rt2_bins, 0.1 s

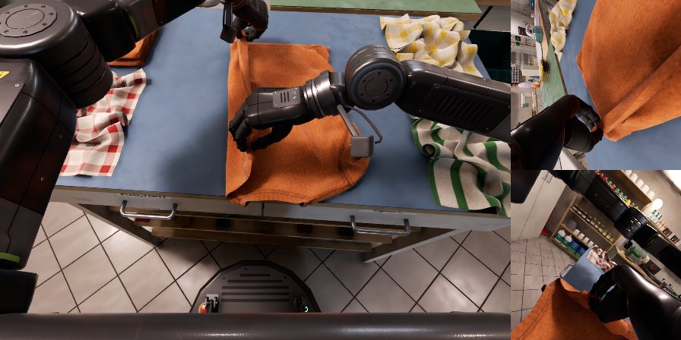R 363 8 923, 0 36 -93, 1 93 36, 1, tips 16 41 122, 21 58 124, 4 58 124, -13 55 122, -28 56 109. L 721 31 903, 48 34 -81, -23 94 26, 1, tips 15 -40 123, 21 -56 125, 4 -56 125, -13 -52 122, -28 -54 110. Base. Head 0 56. Camera 113 -1 1298, 47 0 -88, 0 -100 0

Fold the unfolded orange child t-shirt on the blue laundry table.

0 128 125 125 128 128 128 255 128 128 128 128 128 128 128 128 128 128 128 128 128 128 128 128 126 127 128 128 128 255 128 128 128 128 128 128 128 128 128 128 128 128 128 128 128 128 128 128 128 128
